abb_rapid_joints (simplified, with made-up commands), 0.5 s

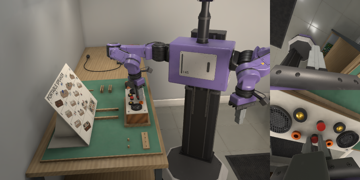R joints 88 81 97 135 -37 -117 123, 332 -257 109, -15 8 -99, -49 -87 0, 19. L joints 153 52 31 118 -35 -87 -64, 436 262 155, 0 0 -100, 74 -67 0, 0. Torso joints 690. Base. Camera 1363 276 732, -78 -43 -45, -46 89 -4
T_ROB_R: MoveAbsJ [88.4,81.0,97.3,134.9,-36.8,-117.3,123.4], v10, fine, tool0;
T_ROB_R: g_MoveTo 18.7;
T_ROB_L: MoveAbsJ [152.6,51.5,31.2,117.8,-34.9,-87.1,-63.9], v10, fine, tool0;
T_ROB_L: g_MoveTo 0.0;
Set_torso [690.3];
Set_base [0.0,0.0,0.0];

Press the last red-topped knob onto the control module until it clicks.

T_ROB_R: MoveAbsJ [88.2,80.9,96.6,134.7,-37.7,-116.5,122.7], v10, fine, tool0;
T_ROB_R: g_MoveTo 9.8;
T_ROB_L: MoveAbsJ [152.3,51.1,31.5,117.4,-34.6,-87.1,-64.0], v10, fine, tool0;
T_ROB_L: g_MoveTo 0.4;
Set_torso [689.2];
